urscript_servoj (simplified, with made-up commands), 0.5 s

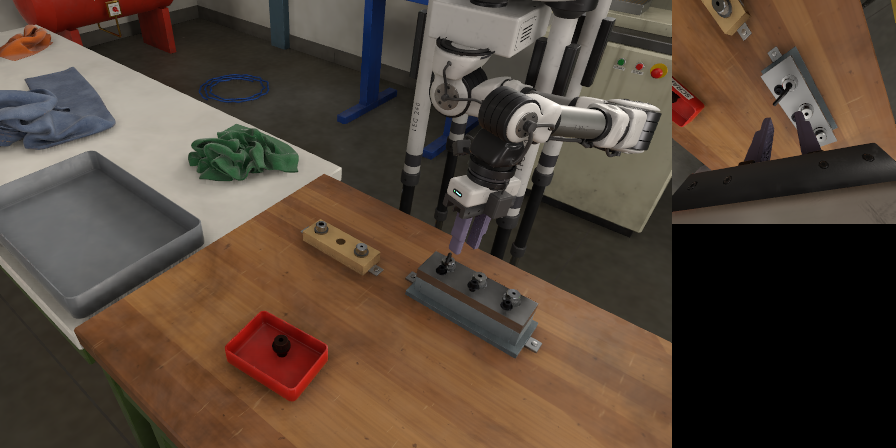R joints -89 95 70 111 79 98 86, 636 240 151, 14 -3 -99, -93 34 -14, 30. Torso joints 578. Base. Camera 1250 454 679, -61 -48 -63, -63 77 2
servoj([-1.5564, 1.6662, 1.2303, 1.9343, 1.3836, 1.7138, 1.5039])
rq_move(184)
set_torso([0.578])
set_base([0.000, 0.000, 0.0000])

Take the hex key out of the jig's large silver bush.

servoj([-1.5013, 1.7815, 1.3362, 1.9260, 1.2927, 1.7023, 2.2468])
set_base([0.000, 0.000, 0.0001])
